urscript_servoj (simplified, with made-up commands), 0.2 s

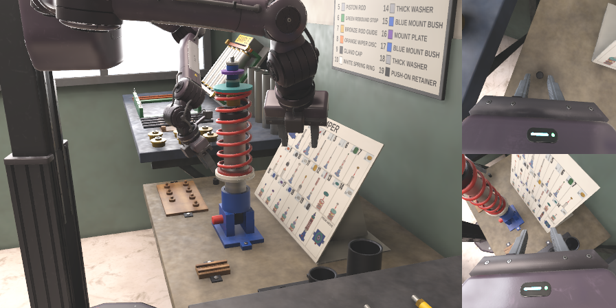R joints 82 67 -90 81 -63 29 -146, 543 -316 301, 15 57 -81, 97 -25 0, 47. L joints 60 42 -121 110 -45 -67 -1, 339 211 63, 43 25 -87, 50 -87 0, 35. Torso joints 819. Base. Camera 409 -1225 575, 0 95 -31, 100 -1 -3
right: servoj([1.4360, 1.1651, -1.5731, 1.4181, -1.1003, 0.5028, -2.5536])
right: rq_move(146)
left: servoj([1.0469, 0.7307, -2.1037, 1.9253, -0.7923, -1.1736, -0.0168])
left: rq_move(174)
set_torso([0.819])
set_base([0.000, 0.000, 0.0000])

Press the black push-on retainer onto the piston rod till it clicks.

right: servoj([1.4361, 1.1644, -1.5733, 1.4169, -1.1005, 0.5031, -2.5540])
left: servoj([1.0556, 0.7157, -2.1272, 1.9014, -0.7582, -1.1576, -0.0324])
set_base([0.000, 0.000, -0.0001])
